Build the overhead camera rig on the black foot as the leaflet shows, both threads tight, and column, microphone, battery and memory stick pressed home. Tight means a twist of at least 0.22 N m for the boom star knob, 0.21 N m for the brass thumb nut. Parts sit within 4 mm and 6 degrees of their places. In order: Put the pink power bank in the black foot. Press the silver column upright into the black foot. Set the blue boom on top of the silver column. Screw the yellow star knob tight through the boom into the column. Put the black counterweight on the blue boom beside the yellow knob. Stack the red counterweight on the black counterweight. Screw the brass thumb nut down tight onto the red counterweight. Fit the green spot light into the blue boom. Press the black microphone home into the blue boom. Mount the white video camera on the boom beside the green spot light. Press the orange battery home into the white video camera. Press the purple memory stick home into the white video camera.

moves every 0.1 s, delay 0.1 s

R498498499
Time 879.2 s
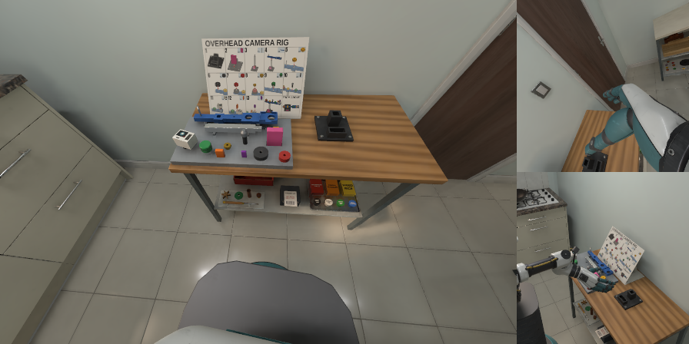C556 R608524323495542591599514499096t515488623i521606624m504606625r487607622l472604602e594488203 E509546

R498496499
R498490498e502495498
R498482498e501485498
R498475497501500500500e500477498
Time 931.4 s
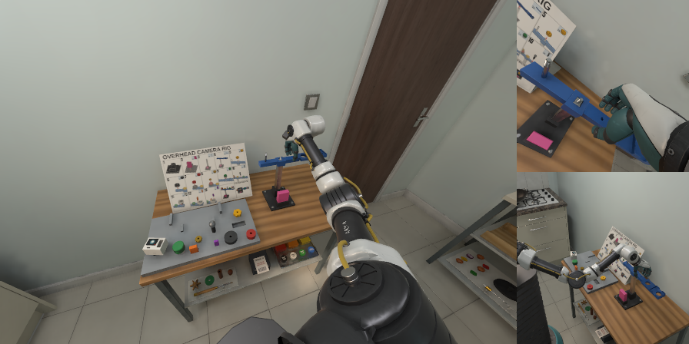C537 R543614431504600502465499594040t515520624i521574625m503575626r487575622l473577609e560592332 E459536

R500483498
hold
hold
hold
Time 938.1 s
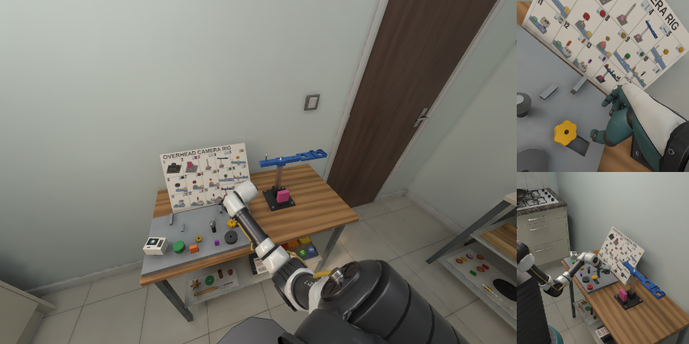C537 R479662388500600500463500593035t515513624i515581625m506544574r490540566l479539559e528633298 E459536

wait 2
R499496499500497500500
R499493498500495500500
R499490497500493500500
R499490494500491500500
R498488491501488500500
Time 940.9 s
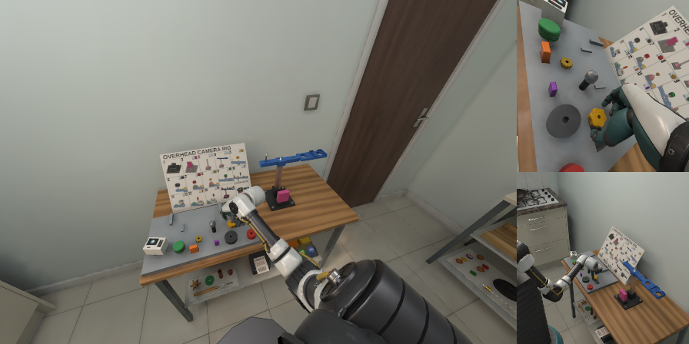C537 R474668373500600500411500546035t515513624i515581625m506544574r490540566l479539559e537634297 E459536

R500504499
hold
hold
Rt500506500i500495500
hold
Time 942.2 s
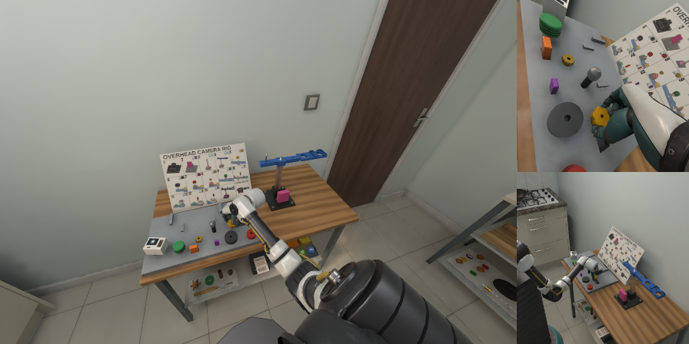C537 R474670373500600500411500546022t515521625i515571625m506544574r490540566l479539559e537634297 E459536

R500497499t502523494i503478494m500500497r500500497
R500492499501500500500t501523493i502477493m500500497r500500497l501501497
R500486498502500500500t501523494m500500497r500500497
R500482498504500501500m500500497r500500497l500500498
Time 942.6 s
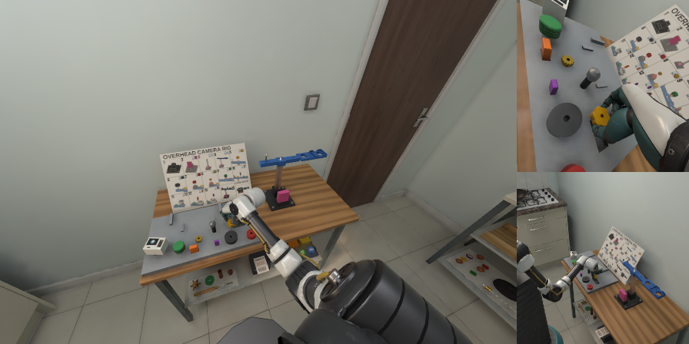C537 R474669373500600501411499546020t515522624i515570625m506544570r490540562l479540556e537634297 E459536

R500478498507500502500m500500497r500500497l500500498
R501472499510500502500
R503466500512501502500m500500497r500501497l500501498
R504458502515502503500
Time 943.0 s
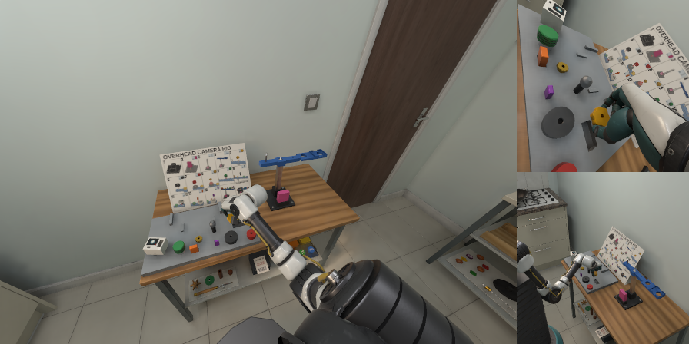C537 R474659373497599512411492546020t515522624i514570625m506544567r491540559l479540553e540634295 E459536

R506453504516503504500m500500497l500501498
R508450507516503505500m500501498r499501499
R511450511515503505500
R514451516510504504500
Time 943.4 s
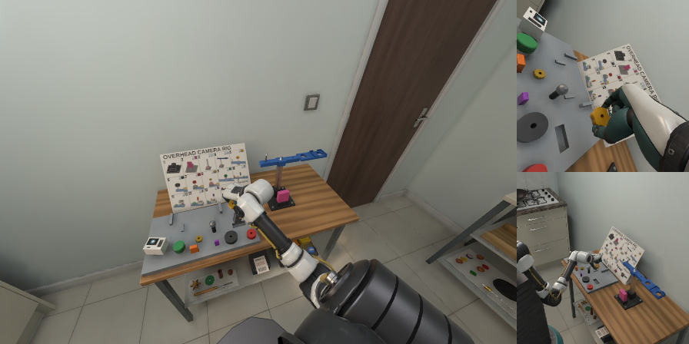C537 R477639377492593535414476546020t515522624i514570625m506545563r490541557l478541551e546634295 E459536

R515453520505504503500r500502499l500501500
R517454523502504502500
R520458525500504501500
R523460528500504502500
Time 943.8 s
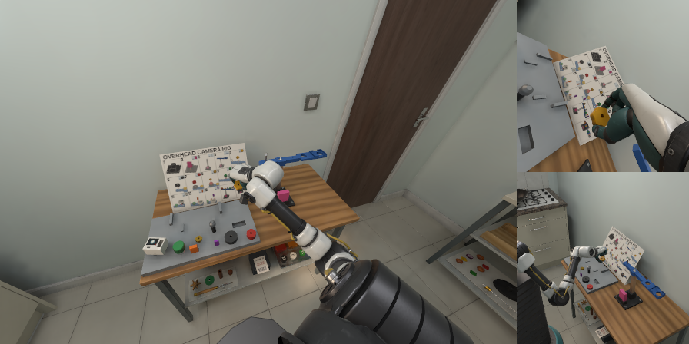C537 R484620386491590542418469549020t515522624i514570625m506545563r490543556l478542551e558624306 E459536

R526463530500504502500
R528466531500504502500
R529470532500504502500
R531473533499504502500
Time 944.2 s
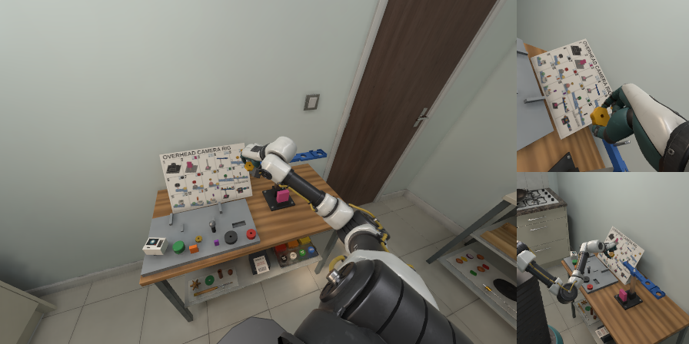C537 R495606399491590542422468554020t515522624i514570625m506545563r490543556l478542551e572605318 E459536

R533476534498504501500
R536481535493505500500
R538486536488505499500
R540491535485504498500
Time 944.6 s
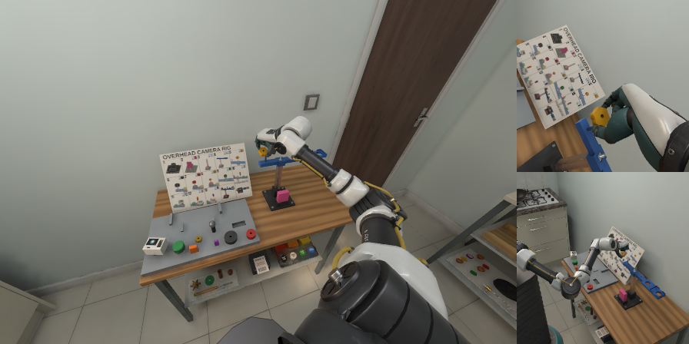C537 R510598415493593535426471561020t515522624i514570625m506545563r490543556l478542551e578590323 E459536

R538498529484503497500
R533507521484503497500
R527514513486503497500
R518517507489503496500
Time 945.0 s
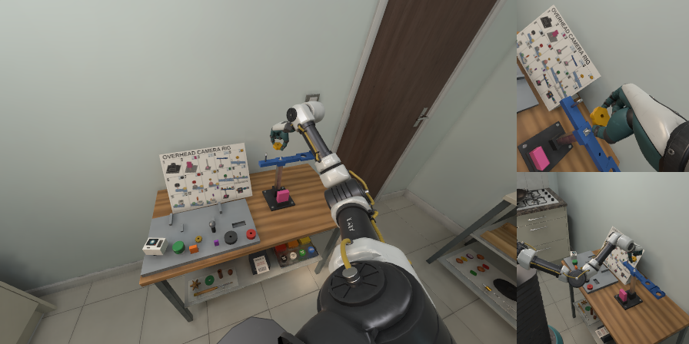C537 R526599425496599513429488569020t515522624i514570625m506545563r490543556l478542551e563588332 E459536

R510517502492502497500
R503516499495501498500
R501513498497500499500
R500507498
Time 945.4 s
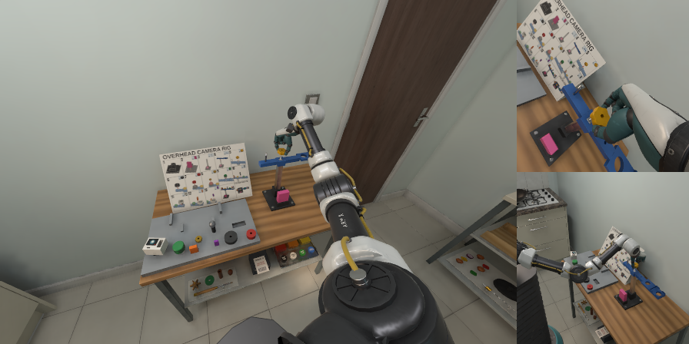C537 R530606427499600502430498571020t515522624i514570625m506545563r490543556l478542551e555587336 E459536

Rt500523494
hold
hold
hold
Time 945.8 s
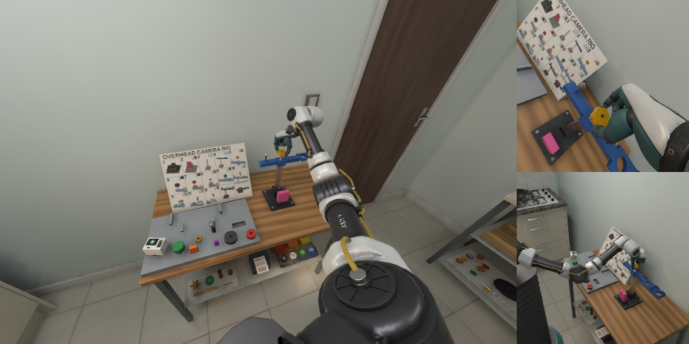C537 R530608427500600501430499571020t514522624i514570625m506545563r490543556l478542551e554587336 E459536

hold
R500498497
hold
hold
hold
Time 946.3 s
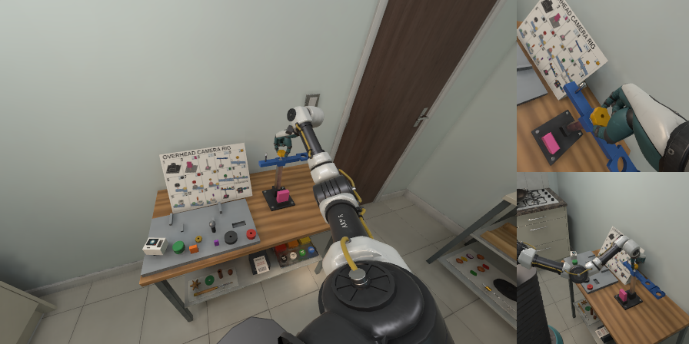C537 R530608426500600501430499571020t514522624i514570625m506545563r490543556l478542551e555588335 E459536

R500498498500500499500
R499500499
R498503499
R498504499
R499504498
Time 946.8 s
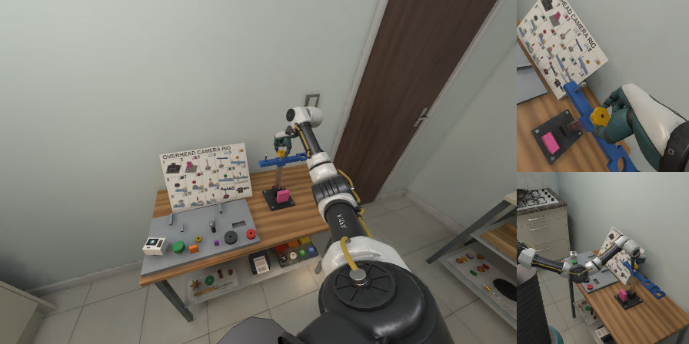C537 R530609427501600501430500571020t514522624i514570625m506545563r490543556l478542551e554588336 E459536

R500503498
R500503498
R500503498
R500503498t503523494
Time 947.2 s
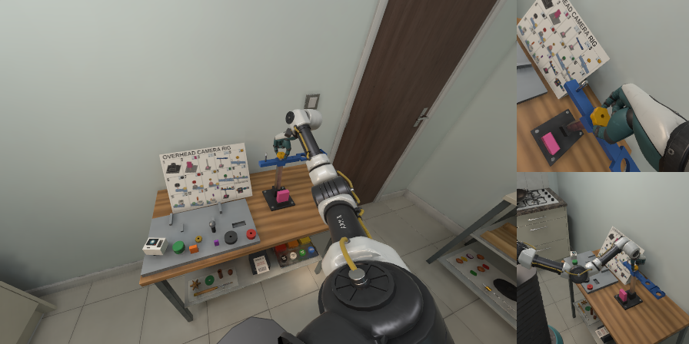C537 R530611427501600501430499571020t514522624i514570625m506545563r490543556l478542551e554589335 E459536

R500503498
R500503498
R500498498
hold
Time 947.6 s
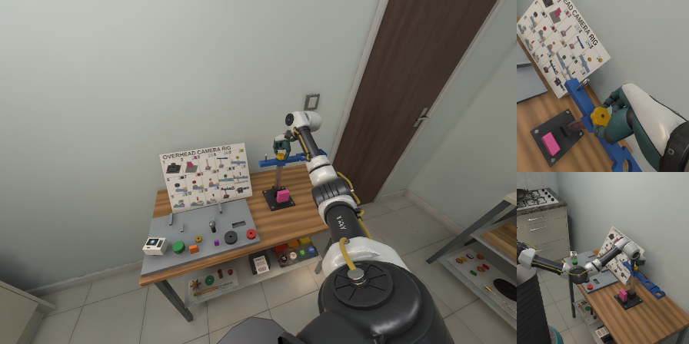C537 R530613427500600502430499571020t514522624i514570625m506545563r490543556l478542551e554589335 E459536

R500498498
hold
hold
hold
R501498496t503521495i504479495
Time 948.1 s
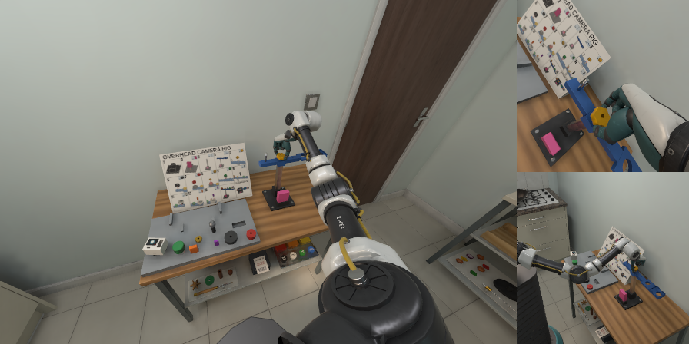C537 R529613427501600501430500571020t514522624i514570625m506545563r490543556l478542551e554589335 E459536

R503498494t501509498i502491498
R507498491t500499500i500500499
R511499489499500501500t500496500i499501499
R515499492t500493501i500500499
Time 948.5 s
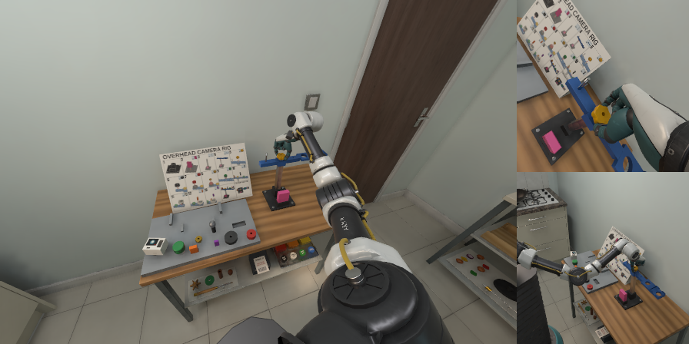C538 R531613425500600501430499571022t514524624i514578625m506545563r490543556l478542551e557590333 E459536

R518498498t500491500i501499500m500499504r500499502l500499501
R518498498t501494500i502494500m500500506r500498506l501498505
R517498493i502490500m500500506r500499504l500499503
R513499487i502487500m500500506r500497504l501499505
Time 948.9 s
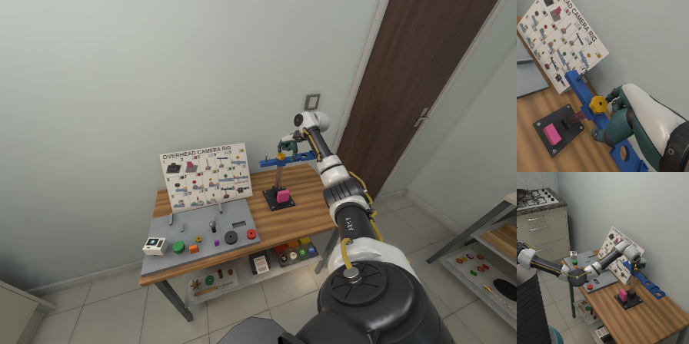C538 R537613425499600501430499571036t514515624i513589625m506544568r490541560l478540554e562588332 E459536

R508498483i503485500m500499505r500498504l500499504
R499498480i504484500
R492497480i504490500m500500502
R486498483r500501502l501500501
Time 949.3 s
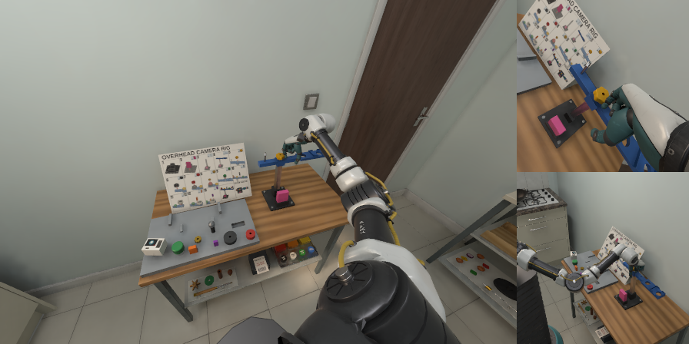C537 R539613420500600501431499572029t515514624i515572624m506543573r490539564l478539558e572586328 E459536

R483499490i501503501
R483500498i500506501
R485500504i500508501
R488500509i499511501
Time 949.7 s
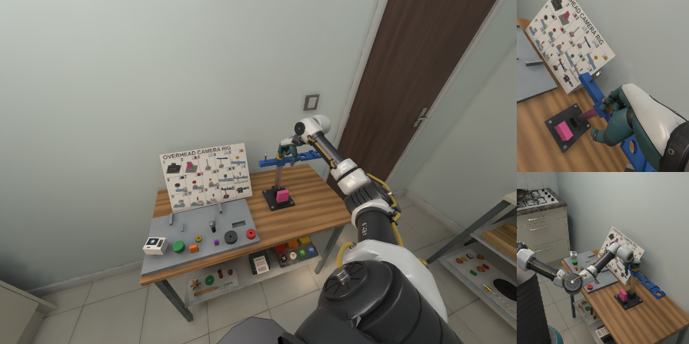C537 R534612417499600501430499571026t515514624i517568624m506544574r490540566l479539559e575586327 E459536

R493500514i498513501
R499499517i498514501
R508499518i498515501
R515500514i497508500
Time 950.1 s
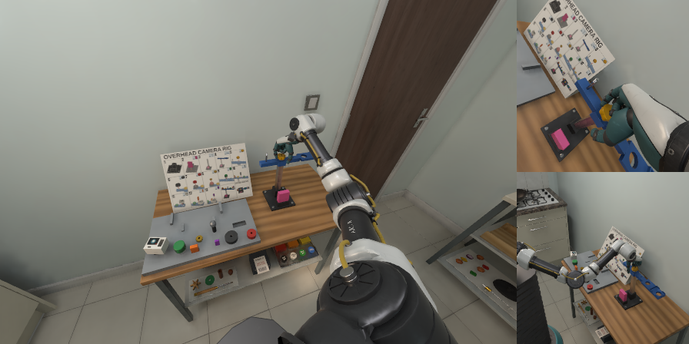C537 R532612422499600500429499571034t515514624i518583626m506544574r490540566l479539559e565590332 E459536

R517499507i497500500
R517497499i497495500
R515496493i497492500
R512496488i498489500
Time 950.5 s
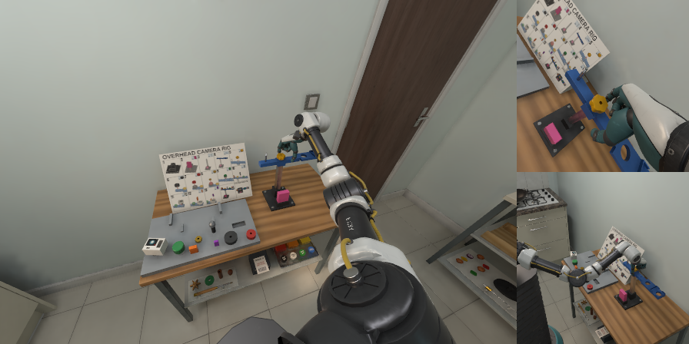C538 R537613424499600500430499571038t515514624i514591625m506544574r490540566l479539559e562588332 E459536

R507496484i501487500
R500497481i502485500
R492497479i503484499
R483498480i503489499
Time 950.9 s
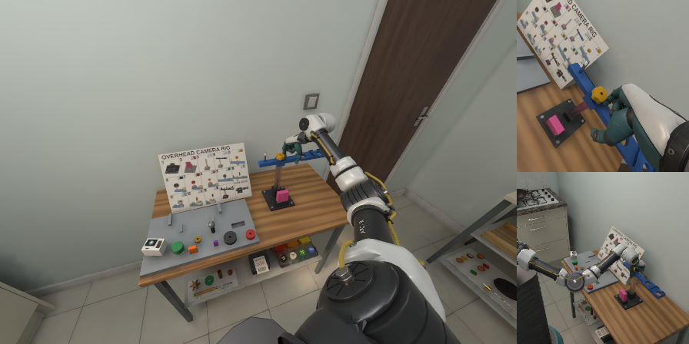C538 R540613420500600501431500573032t515514624i513578625m506544574r490540566l479539559e571586327 E459536

R480499487
R481501497i501504501
R485501505i500506501
R489500510i499509502
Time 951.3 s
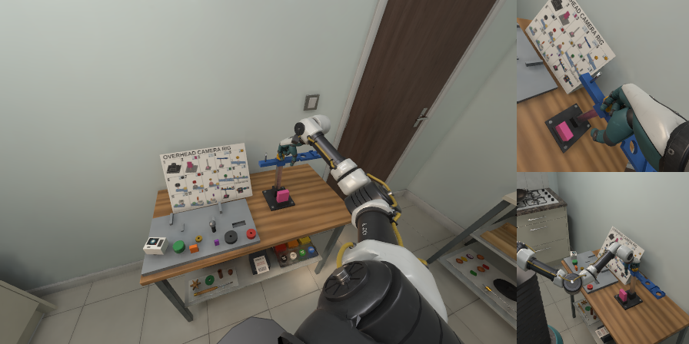C537 R534612417500600501430499571027t515514624i516568624m506544574r490540566l479539559e575586327 E459536

R496500515i499512502
R510500524500501499500i498515502
R522500533i497517501
R516501536i494510499
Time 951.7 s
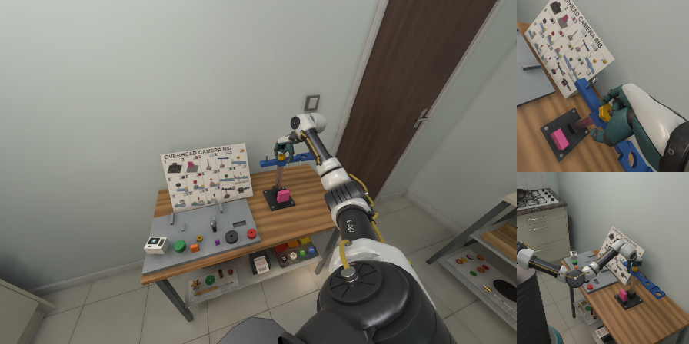C537 R533612425499600500429499570035t515514624i520586626m506544574r490540566l479539559e564590333 E459536

R493501529i496497500
R476497512i499495500
R473494491i500494500
R476495478i501495500
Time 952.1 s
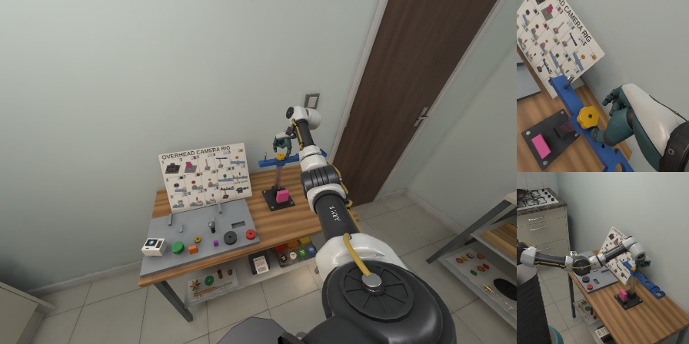C538 R529613432499600500430500571035t514514624i514583626m506544574r490540566l479539559e544581339 E459536

R479497475
R493498473t507507501
R514499472t505507500
R530498489t501502500
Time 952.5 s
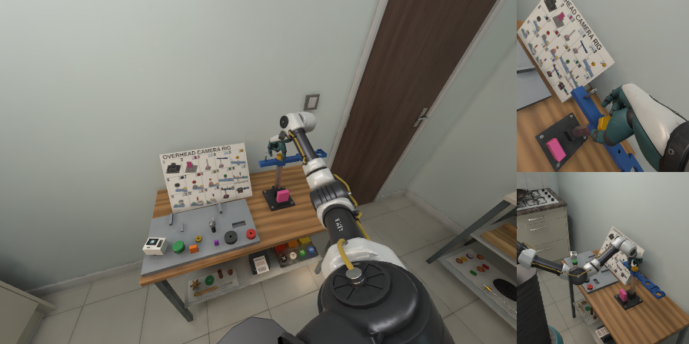C537 R525613423501600501430500571033t515514625i515580626m506544574r490540566l479539559e553592334 E459536

R535497514t499500500
R525498528
R505498528t499499500i498490500
R483498522
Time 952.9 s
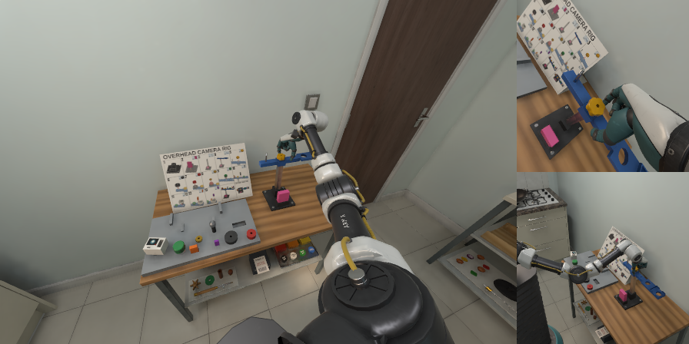C537 R536613429500600500430500572033t515515624i515581626m506544574r490540566l479539559e556587335 E459536

R475497505i500499500
R475496487
R478497477
R483498474t507504501
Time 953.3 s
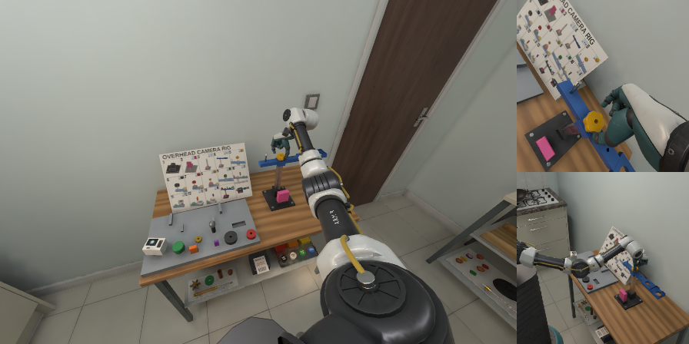C537 R527613430501600500430500571038t509509624i515579626m506544574r490540566l479539559e546585338 E459536

R501498472t507508500
R521498477t503505500
R532497499t500501500
R534498521t499499500
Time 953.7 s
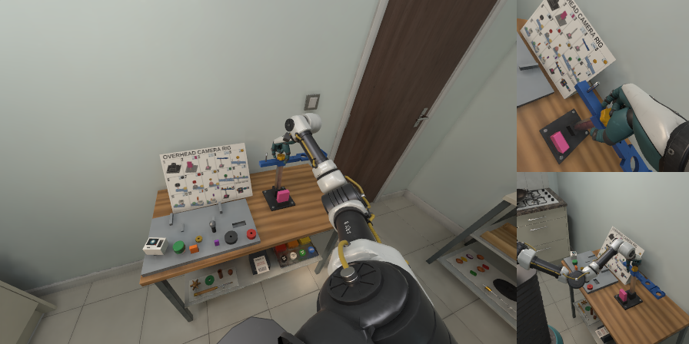C537 R530613421501600501430500571032t516515624i516580626m506544574r490540566l479539559e562592332 E459536

R518499530
R495499527i498490500
R478497516i499497500
R474496497
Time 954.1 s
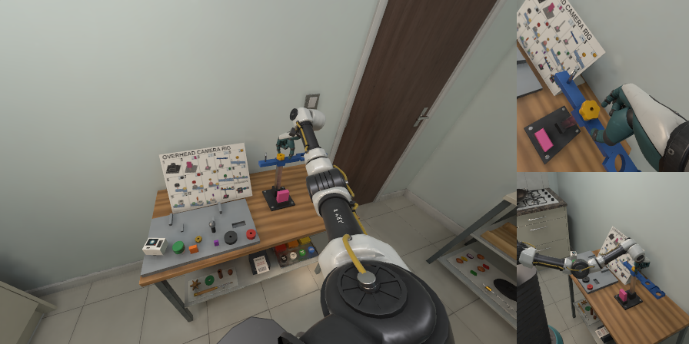C537 R533613433499600500430500572032t515514624i515579626m506544574r490540566l479539559e549583338 E459536

R476497482i500501500
R477498475
R489498472t507505501
R509498471t506508500
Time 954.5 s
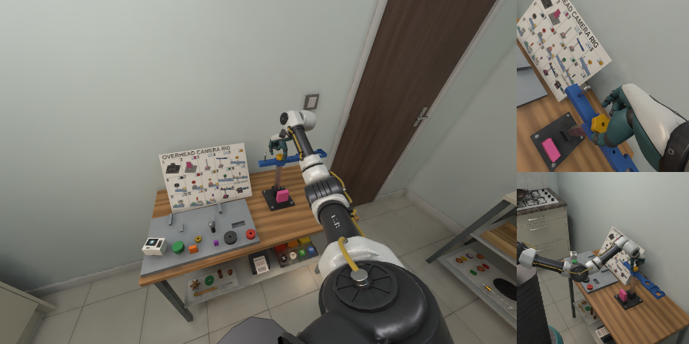C537 R523613426500600501430500571036t513510624i515579626m506544574r490540566l479539559e548589336 E459536

R526498485t501503500
R534497509
R529498526t499499500
R510499529i498492499
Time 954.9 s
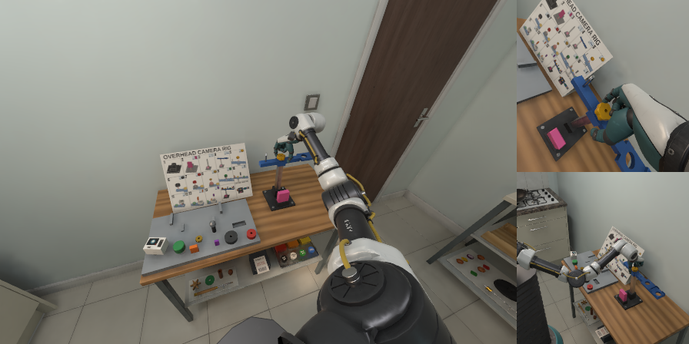C537 R534613425500600501430499571036t516515625i516588626m506544574r490540566l479539559e561590333 E459536

R487499525i500492499
R475497509i501499500
R474496490i500501500
R478497478
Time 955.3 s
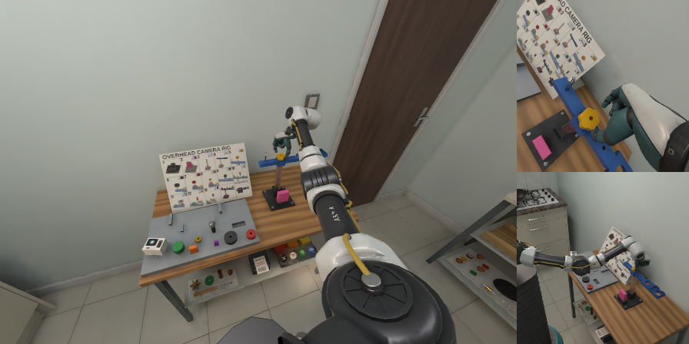C538 R529613432500600500430500572033t512513624i515579625m506544574r490540566l479539559e545582339 E459536

R480497474t506503500
R496498472t508507500
R517498474t505506500
R531497494t500501500
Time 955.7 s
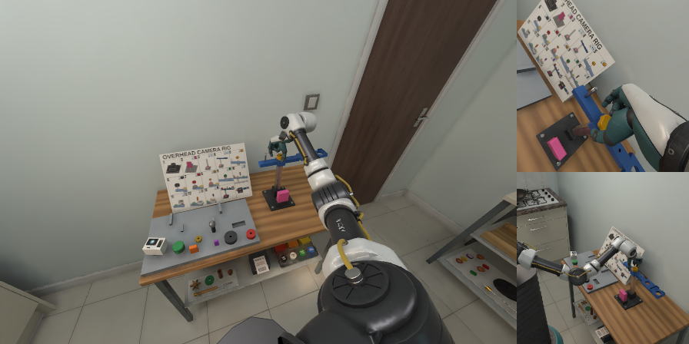C537 R526613423501600501430500571032t516515624i515579625m506544574r490540566l479539559e555592334 E459536

R536497517
R522499529
R500499528t499499500i498489500
R480498519i500495500
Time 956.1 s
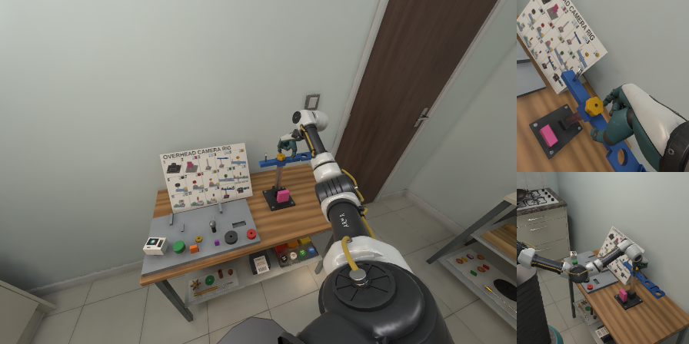C537 R536613430500600500430500572032t515515624i515581625m506544574r490540566l479539559e556586336 E459536

R474496501i501499500
R476496484
R478498476i500501500
R483498477t507505500
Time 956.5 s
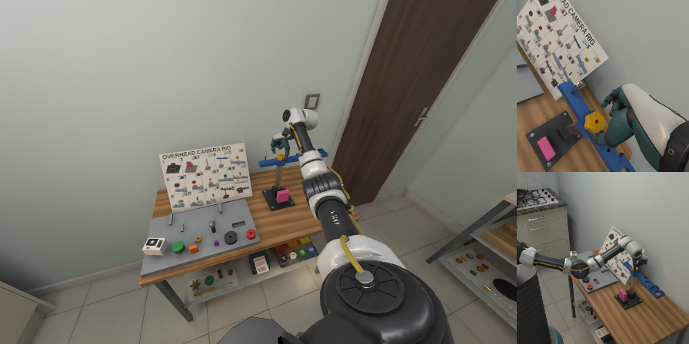C537 R527613429501600500430500572037t509509624i515578625m506544574r490540566l479539559e547586338 E459536

R497498481t507508500
R512499491t503504500
R518500503t500500501
R515501509
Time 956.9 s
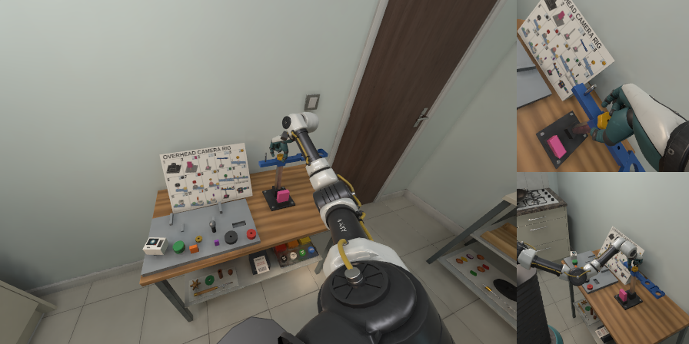C537 R527613424501600501430500572031t517515624i515579625m506544574r490540566l479539559e556591334 E459536

Rt498499500
R501498500
hold
hold
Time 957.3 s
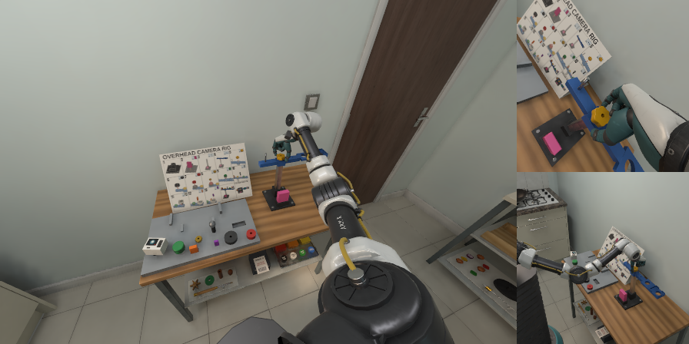C537 R530614427500600500430500572032t515514624i515579625m506544574r490540566l479539559e554589335 E459536

hold
R500498498500506500500
R499498499500511500500
R499498499500514500500
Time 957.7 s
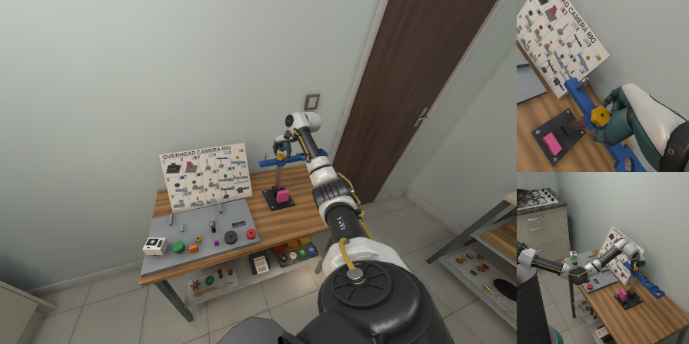C537 R530614427500600500434500575032t515514624i515579625m506544574r490540566l479539559e555590335 E459536

R499498499500513500500
R499498498501508500500
R500498498501503500500
R501498498
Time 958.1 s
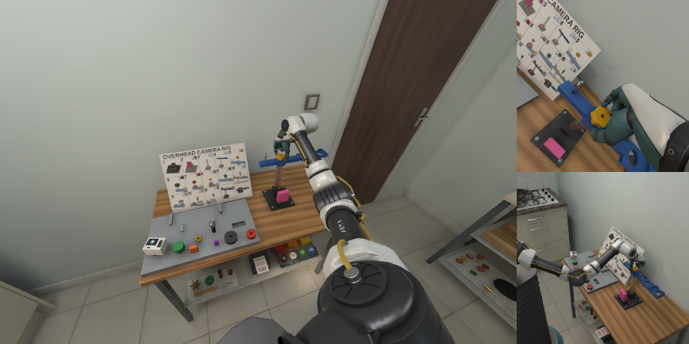C537 R530614427500600501446500584032t515514624i515579625m506544574r490540566l479539559e556592333 E459536

hold
Rt500505500i500495500
hold
Rt500505500i500496500
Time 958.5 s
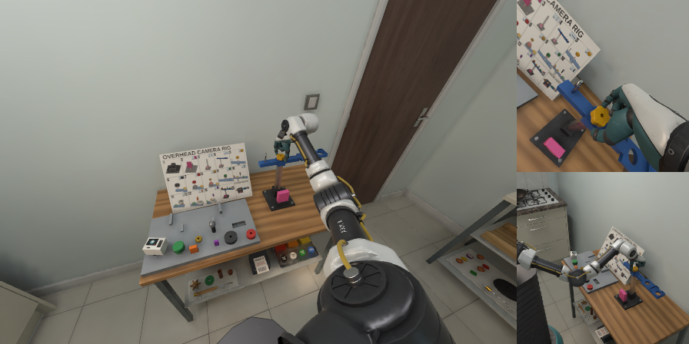C537 R530614427500600501446500584028t515517624i515576625m506544574r490540566l479539559e556593333 E459536

Rt500504500i500496500
Rt500504500i500496500
Rt500501500i500496500
Rt502521495i503480495m500500498r500500499l500500499
Rt504540485i506462485m500500497r500500497l500500497
R499498498500501500500t507552473i509451472m500500497
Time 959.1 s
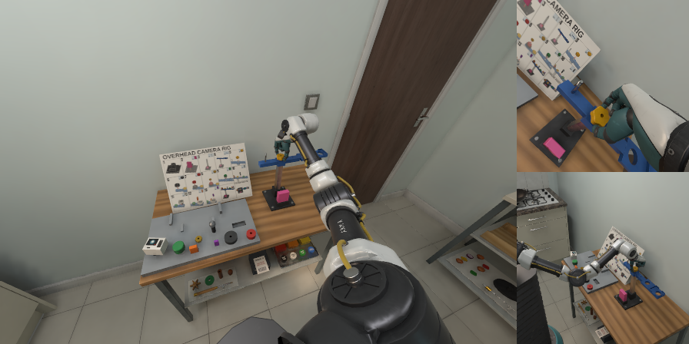C537 R530614427500600501446500584021t515522624i515571625m506544573r490540565l479539559e556593333 E459536

R499497497500507500500t507552472i509451471m500500497r500500497l501500497
R499497496500514500500t508553470i510449469m500500497r500500497
R498497497500517500500t510555466i511445464m500500497r500500497l500501498
R497497498500517500500t512553467i511443463m500500497r500500497l500500498
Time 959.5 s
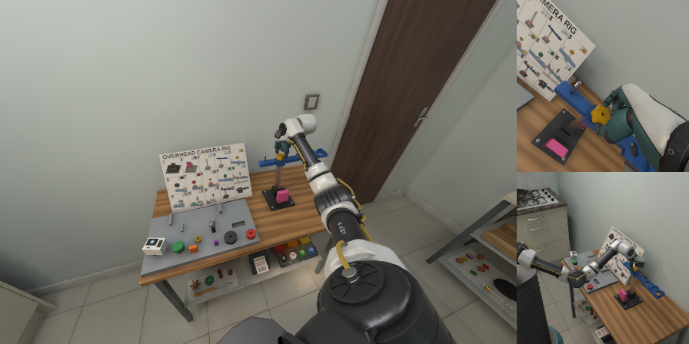C537 R530614427500600500458500591017t511527623i516574624m506544569r490540561l479540555e556594332 E459536

R497496499501517500500t514551468m500500497l500500498
R497496500501518500500m500500497r500501497l500501498
R497496500501518500500
R497496501501518500500t516550469i511441465m500501498l500501498
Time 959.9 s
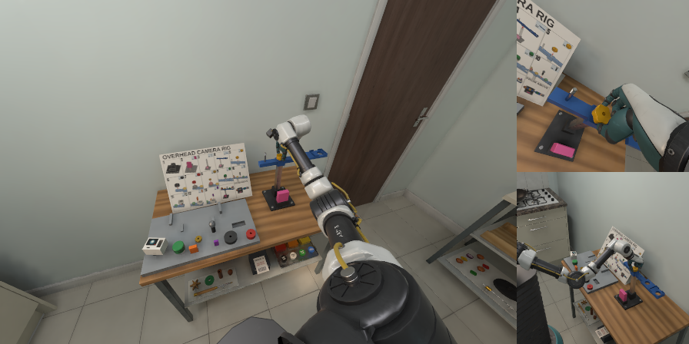C537 R529614426500600500481500598016t508529622i516575623m506544565r490541558l479541552e554597331 E459536

R497496501501518500500t517550469m500501498r499501499l500501499
R498496501500517500500
R498496501500511500500
Rt518550469r500502499
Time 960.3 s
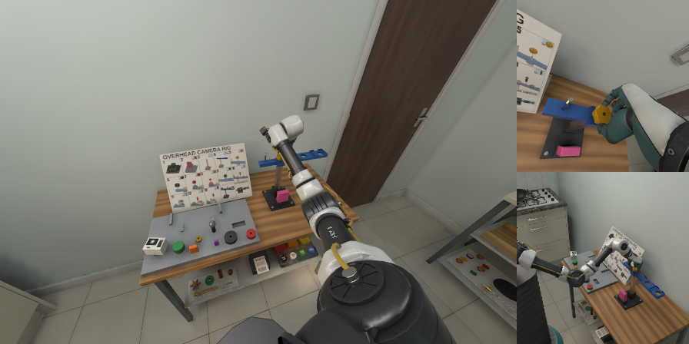C537 R529614426500600500504500600016t508529622i516575623m506545563r490542557l478542551e548600332 E459536

hold
Rt519550468
R499496501501502500500
R499496501501509500500
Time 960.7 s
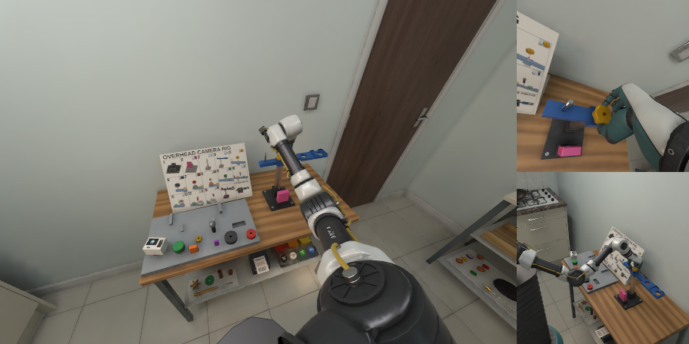C537 R529614426500600500506500600016t509528622i516575623m506545563r490543556l478542551e547600332 E459536

R499496501501516500500
R499496502501519500500t517551468i512442466
R499496502501520500500
R500496502501521500500
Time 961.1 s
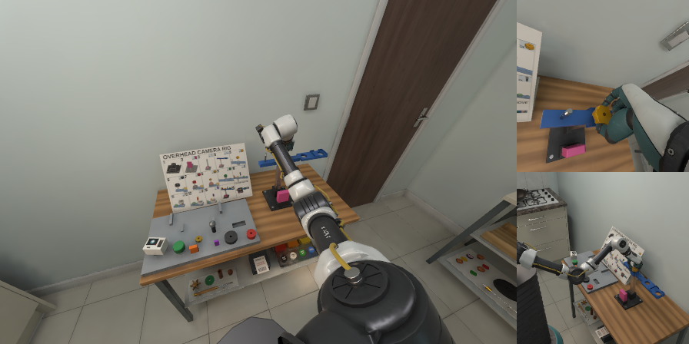C537 R529614427500600500526500597017t511528623i516575623m506545563r490543556l478542551e542601333 E459536

R500496501501519500500
R501496501501513500500
R501496501t519551467
hold
